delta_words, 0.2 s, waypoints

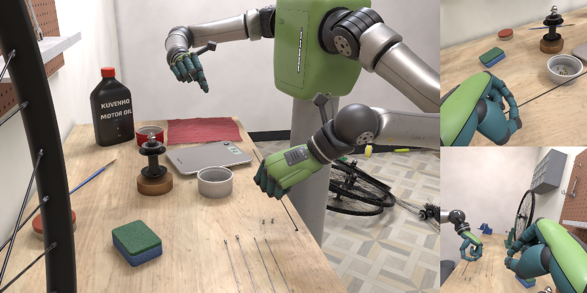R -40 225 943, 43 59 -69, -14 -71 -69, 0, tips 15 37 124, 16 53 125, 7 44 72, -10 41 64, -21 40 58. L 108 389 701, -13 91 39, 97 4 23, 0, tips 18 -39 106, 19 -51 108, 7 -44 68, -10 -42 60, -22 -40 54. Camera 469, 0 38 92, 100 0 0

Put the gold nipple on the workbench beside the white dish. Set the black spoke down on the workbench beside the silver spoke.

R left 1 down 2 tipaway 10 cw 15 tipright 17 open 1t500502500i500498500m500500500r500500500l500499501 L right 10 down 10 near 15 tipaway 0t501498499i500502499m500500499r500500500l500500499
